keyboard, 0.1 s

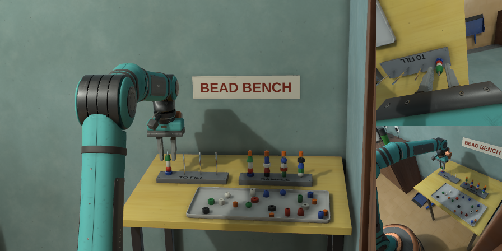R -101 680 1822, 0 100 0, -98 0 19, 28. Camera 757, -2 30 95, 100 5 0

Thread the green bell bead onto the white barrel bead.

> r1
